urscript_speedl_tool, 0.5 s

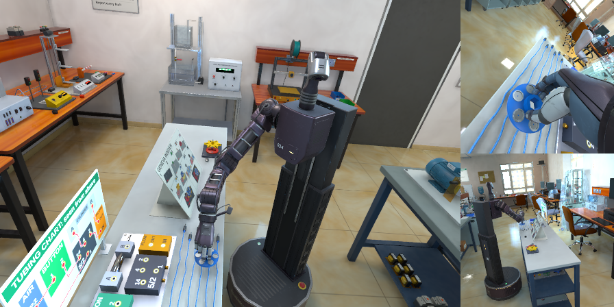R -12 790 627, 0 100 0, -6 0 -100, 27, tips 11 21 105, 19 61 105, 3 62 104, -8 34 56, -18 33 51. Base. Camera 868, 4 51 86, 100 -9 0

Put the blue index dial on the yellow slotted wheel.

speedl(in_tool([-0.033, -0.202, -0.068, -0.14, 0.13, 0.41]), a=5)
rq_move(214)
set_thumb([0.000, 0.000, 0.000])
set_index([0.000, 0.000, 0.000])
set_middle([0.000, 0.000, 0.000])
set_ring([0.000, 0.000, 0.000])
set_little([0.000, 0.000, 0.000])
set_base([0.000, 0.000, 0.000])
